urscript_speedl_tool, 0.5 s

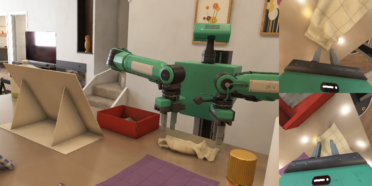R 127 303 849, 0 100 6, 88 -3 48, 31. L 301 318 793, -1 100 -1, 5 1 100, 30. Base. Camera 1286, 1 20 98, 100 -6 0

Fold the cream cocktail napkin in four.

speedl(in_tool([0.048, 0.035, 0.027, 0.08, -0.07, -0.66]), a=5) # right
rq_move(184) # right
speedl(in_tool([0.005, -0.007, 0.006, -0.01, -0.01, 0.66]), a=5) # left
rq_move(186) # left
set_base([0.000, 0.000, 0.000])
